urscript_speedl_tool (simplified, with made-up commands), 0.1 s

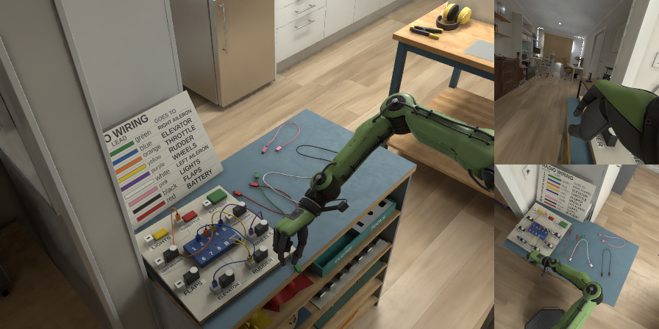R 67 983 740, -13 82 -55, -85 -38 -36, 9, tips 15 30 124, 16 63 125, 7 44 74, -10 40 66. Base. Camera 1941, -3 66 75, 100 4 0

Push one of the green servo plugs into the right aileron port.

speedl(in_tool([-0.045, -0.043, -0.037, 0.47, 0.36, 0.22]), a=5)
rq_move(231)
set_thumb([0.000, 0.000, 0.000])
set_index([0.000, 0.000, 0.000])
set_middle([0.000, 0.000, 0.000])
set_ring([0.000, 0.000, 0.000])
set_base([0.000, 0.000, 0.00])
